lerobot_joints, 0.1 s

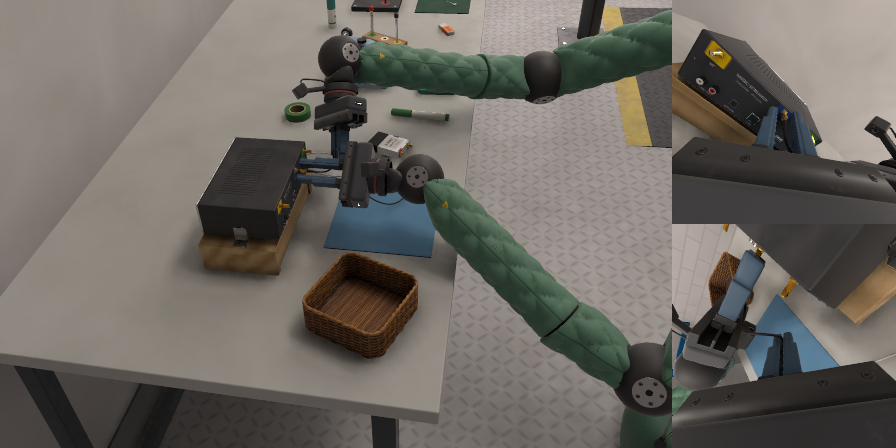R joints 59 15 -39 70 -97 87 -9, 960 14 942, -4 71 -70, 72 -46 -52, 2. L joints 36 13 -29 95 -20 -41 -105, 1011 89 976, 100 -8 0, -6 -84 54, 20. Torso joints 628. Camera 768 1096 1710, 15 -75 -64, -99 -13 -7
{"right_j1.pos": 59.5, "right_j2.pos": 14.8, "right_j3.pos": -39.1, "right_j4.pos": 69.6, "right_j5.pos": -97.0, "right_j6.pos": 87.1, "right_j7.pos": -8.9, "right_grip.pos": 2, "left_j1.pos": 36.3, "left_j2.pos": 12.8, "left_j3.pos": -29.3, "left_j4.pos": 94.6, "left_j5.pos": -19.6, "left_j6.pos": -40.7, "left_j7.pos": -105.1, "left_grip.pos": 18, "t1.pos": 628.0}

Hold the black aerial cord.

{"right_j1.pos": 59.5, "right_j2.pos": 14.8, "right_j3.pos": -39.1, "right_j4.pos": 69.6, "right_j5.pos": -97.0, "right_j6.pos": 87.1, "right_j7.pos": -8.9, "right_grip.pos": 0, "left_j1.pos": 37.5, "left_j2.pos": 14.9, "left_j3.pos": -32.1, "left_j4.pos": 94.6, "left_j5.pos": -20.8, "left_j6.pos": -41.2, "left_j7.pos": -108.4, "left_grip.pos": 14, "t1.pos": 628.0}
